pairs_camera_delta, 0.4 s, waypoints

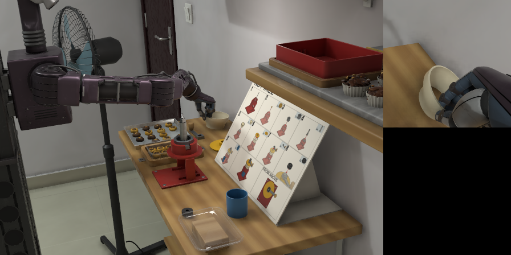R 53 -40 1799, 12 91 39, 82 -31 47, 0, tips 13 34 104, 20 43 105, 6 43 105, -8 34 54, -18 33 48. Base. Camera 666, -6 -93 -36

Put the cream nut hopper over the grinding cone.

position x=-18 y=-16 z=-78 rotation rx=+0.5 ry=-4.4 rz=-2.4 grip=+1 thumb thumb_x=+7 thumb_y=+40 thumb_z=-29 index index_x=-6 index_y=-21 index_z=-13 middle middle_x=-3 middle_y=-24 middle_z=-18 ring ring_x=+0 ring_y=+0 ring_z=-3 little little_x=+0 little_y=+0 little_z=-2
